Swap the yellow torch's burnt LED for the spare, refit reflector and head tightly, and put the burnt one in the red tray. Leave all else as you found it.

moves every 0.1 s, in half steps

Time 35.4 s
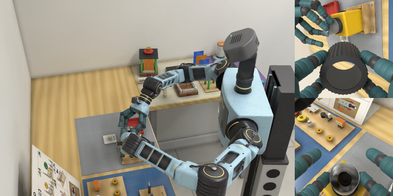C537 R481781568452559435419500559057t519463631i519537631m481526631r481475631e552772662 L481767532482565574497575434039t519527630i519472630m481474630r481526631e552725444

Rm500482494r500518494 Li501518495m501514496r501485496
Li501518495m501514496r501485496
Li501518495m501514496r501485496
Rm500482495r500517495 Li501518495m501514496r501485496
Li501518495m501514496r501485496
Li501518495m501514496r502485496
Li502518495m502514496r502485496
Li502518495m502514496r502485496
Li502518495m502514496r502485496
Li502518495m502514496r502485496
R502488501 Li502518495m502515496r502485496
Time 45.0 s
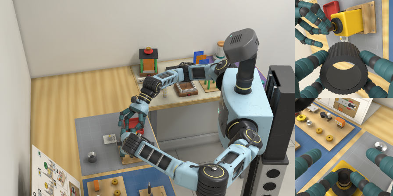C537 R481781568453559435419500559057t519463631i519537631m481516631r481485631e551771663 L481767532482565574497575434039t519527631i519472630m481474630r481526631e552726444

Li502518495m502515496r502485496
Li502518495m502515496r502485496
R503490505 Li502518495m502514496r502485496
R502478513502502501500 Lt499489498i502518495m502514496r502485496
R503472537503510499500 Li502517495m502514496r502485496
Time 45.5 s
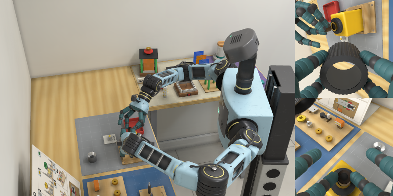C537 R481778570452560436420500560057t519463631i519537631m481516631r481485631e551770663 L481767532482565574497575434039t519528631i519472630m481474630r481526631e552726444

R503474564503516499500 Li502517495m502514496r502485495
R503486591501524498500 Li502517495m502514496r502485495
R502502612501528498500 Li502517495m502514496r502485496
R502524620501530498500 Li502517495m502514496r502485496
